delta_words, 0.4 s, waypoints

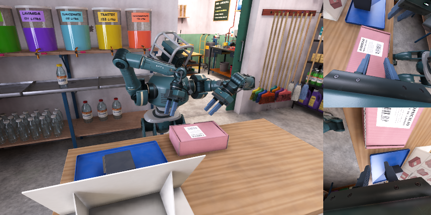R 40 413 877, -26 89 -37, 53 -18 -83, 40. L 243 403 880, -66 74 -15, -24 -1 97, 40. Base. Camera 1429, 0 40 92, 100 0 0

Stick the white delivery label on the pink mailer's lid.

done
